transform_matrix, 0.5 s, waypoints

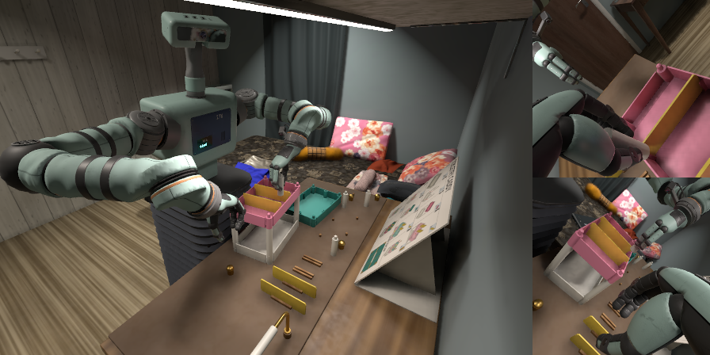R 448 -307 1034, 0 9 -100, -3 100 9, 30, tips 13 18 104, 18 61 105, 4 61 105. L 423 -63 1028, 0 1 -100, 7 100 1, 11, tips 13 -27 104, 17 -51 105, 3 -51 105. Base. Camera 776 -617 1374, -53 73 -44, 82 58 -2
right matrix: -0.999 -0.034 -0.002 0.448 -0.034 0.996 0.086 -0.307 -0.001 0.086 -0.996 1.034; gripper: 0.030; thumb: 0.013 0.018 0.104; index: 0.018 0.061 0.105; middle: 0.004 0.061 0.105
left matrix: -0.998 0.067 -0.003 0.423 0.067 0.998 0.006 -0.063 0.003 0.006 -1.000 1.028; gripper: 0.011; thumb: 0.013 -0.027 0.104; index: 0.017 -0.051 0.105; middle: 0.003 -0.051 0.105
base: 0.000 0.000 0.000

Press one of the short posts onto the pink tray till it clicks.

right matrix: -0.999 -0.034 -0.018 0.448 -0.035 0.996 0.084 -0.307 0.015 0.085 -0.996 1.033; gripper: 0.031
left matrix: -0.943 0.333 -0.002 0.342 0.333 0.943 0.002 -0.148 0.002 0.001 -1.000 1.037; gripper: 0.000; thumb: 0.013 -0.039 0.100; index: 0.017 -0.045 0.103; middle: 0.004 -0.046 0.103
base: 0.000 0.001 0.000
